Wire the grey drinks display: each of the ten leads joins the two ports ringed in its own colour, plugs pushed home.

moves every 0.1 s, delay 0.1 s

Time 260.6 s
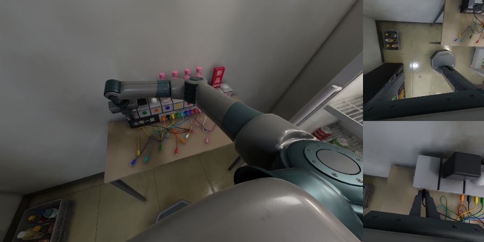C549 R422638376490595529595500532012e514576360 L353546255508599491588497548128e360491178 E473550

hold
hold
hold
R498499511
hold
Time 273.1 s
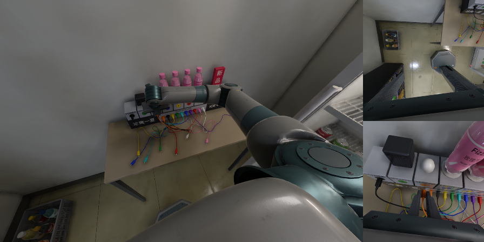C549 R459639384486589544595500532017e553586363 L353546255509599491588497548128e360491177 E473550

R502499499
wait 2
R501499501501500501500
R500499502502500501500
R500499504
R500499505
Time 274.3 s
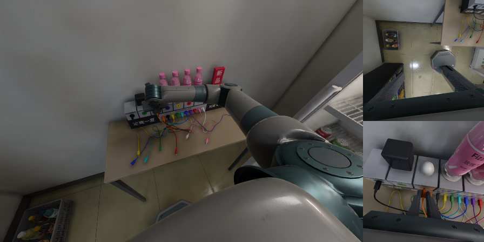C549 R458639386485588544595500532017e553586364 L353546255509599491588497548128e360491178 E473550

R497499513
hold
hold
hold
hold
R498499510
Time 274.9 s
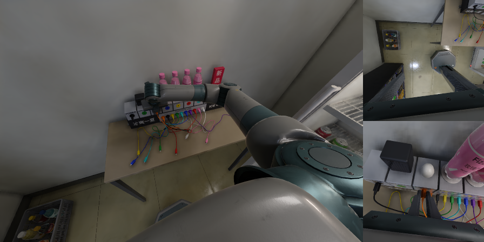C549 R457639388486589543595499532017e551586365 L353546256509599491588497548128e359491179 E473550

R498499512
hold
R498499511
R500499505
R501499500
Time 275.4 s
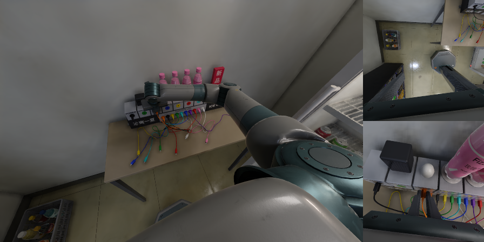C549 R457639389486589543595499532017e551586365 L353546256509599491588497548128e359491179 E473550

R502499499
R502499499503500502500
hold
R501499499
hold
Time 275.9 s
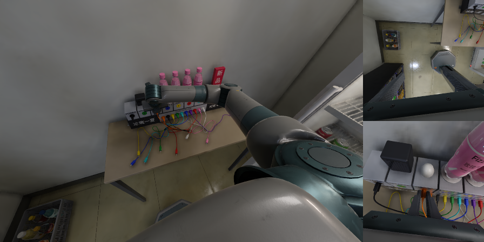C549 R458639387485588545595500532017e553586363 L353546255509599491588497548128e360491177 E473550

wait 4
R502499498
hold
hold
R502498498500500500510
hold
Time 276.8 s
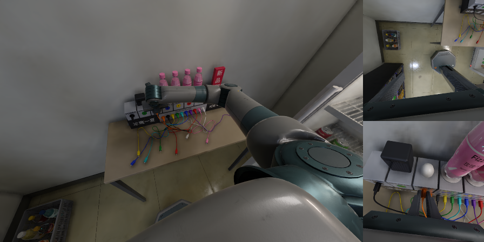C549 R458639387485588546595500532017e553587363 L353546255509599491588497548128e360491177 E473550

hold
hold
R501498499
R503491495
R506481487500499500500
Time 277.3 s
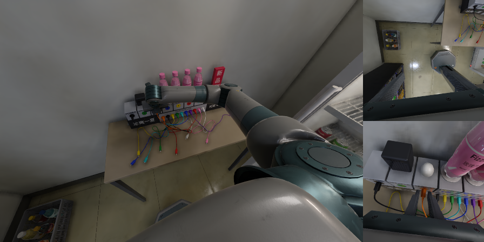C549 R458639387485588546595500532027e553586363 L353546255509599491588497548128e360491177 E473550

R514473472500494500500e513487504
R523472459500486500500
R533481452498473499500
R541492452497461498500
R544501460495452496500
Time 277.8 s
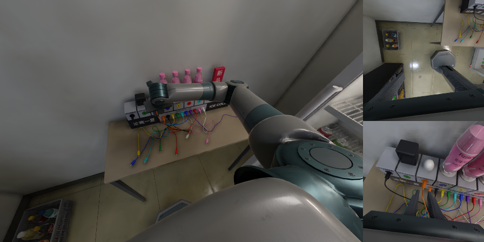C549 R464630376479588543590500544027e561582364 L353546255509599491588497548128e360491177 E473550

R543505468495448495500
R540507476495446494500
R538508481496445493500
R537509485497445494500
R537509487498445494500e533481490
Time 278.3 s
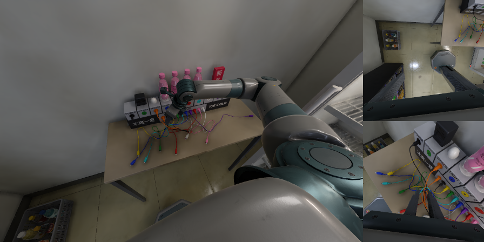C549 R478632364465592519546499589027e589575360 L353546255509599491588497548128e359491177 E473550

R536510490499445496500
R536511492500445497500
R535513495500445498500
R534516496501444499500
R533523497501444500500
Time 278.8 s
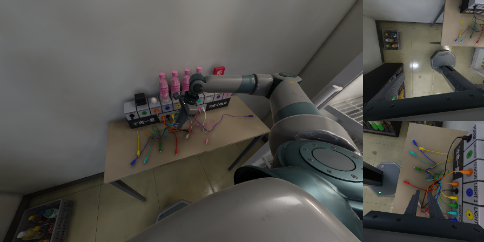C549 R495637359469594488463500593027e600570356 L353546255509599491588497548128e359491177 E473550

R531530498500447500500
R524537499500458500500
R517539500500471500500
R510535500500484500500e492512501
R506526500501492500500
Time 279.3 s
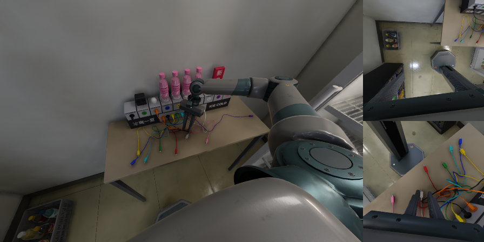C549 R505648359483594472415500552027e598574356 L353546255509599491588497548128e359491177 E473550

R503515500
R501508499
hold
hold
hold
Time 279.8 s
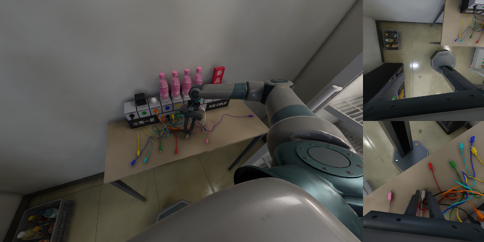C549 R507657359486595471410500543027e597576356 L353546255508599491588497548128e359491177 E473550

hold
hold
R501499500
hold
R500499500
R500499500
R500499500500499500500
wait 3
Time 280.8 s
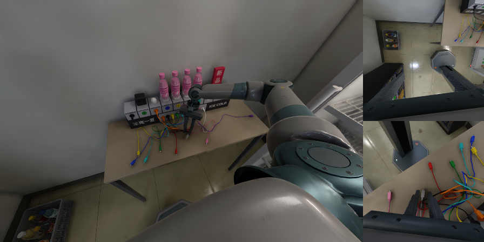C549 R507657359486595471410500543027e597576356 L353546255509599491588497548128e359491177 E473550

R499503494500501500500
R497507490
R496515489
R497522492
R501525499
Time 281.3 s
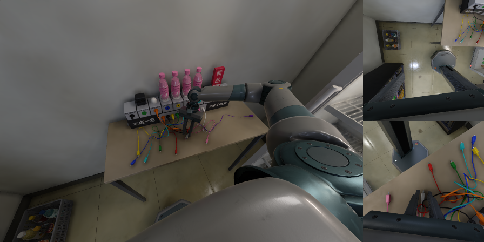C549 R506660357486595471410500543027e596578356 L353546255509599491588497548128e359491177 E473550

R504524505
R506516510
R507508511
R506503508
R504500506
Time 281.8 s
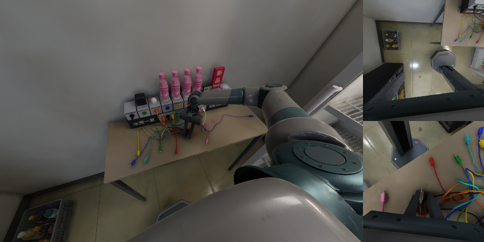C549 R507667360486594470410500543027e595581355 L353546255509599491588497548128e359491177 E473550

hold
hold
hold
R501499499500500500473
hold
hold
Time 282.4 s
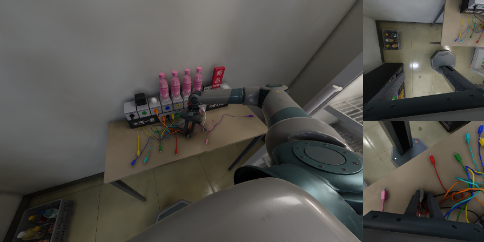C549 R508667361486595471410500543018e595581355 L353546255509599491588497548128e359491177 E473550

hold
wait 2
R500499495
R500499490
R500499484
R500500482
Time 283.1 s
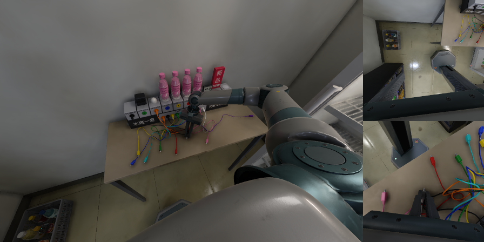C549 R507667359486595471410500543012e596581355 L353546255509599491588497548128e359491177 E473550

R500500484
hold
R500499494
R501499497500500500510
R501499499500500500509
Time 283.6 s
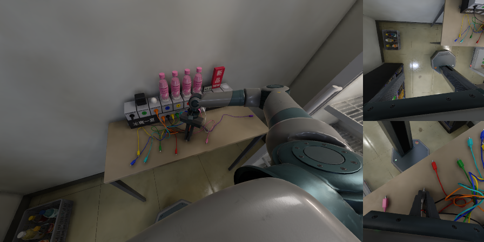C549 R507667355486595471410500543012e597582354 L353546255509599491588497548128e359491177 E473550

hold
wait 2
R502500502
R503500504
R503500504
R503499503
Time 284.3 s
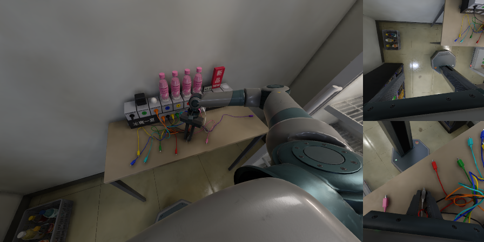C549 R508667355486595471410500543021e597582354 L353546255509599491588497548128e359491177 E473550

hold
hold
hold
R500499500500500500479
hold
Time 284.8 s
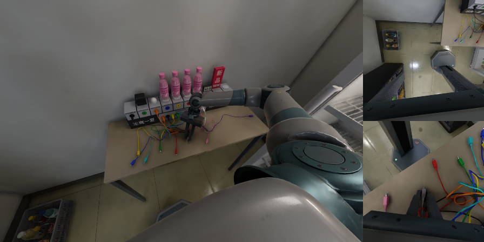C549 R508667356486595471410500543021e597581354 L353546255509599491588497548128e359491177 E473550

hold
hold
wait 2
R502488499500502500500
R504474500500504500500e508485501
R509454504500511500500
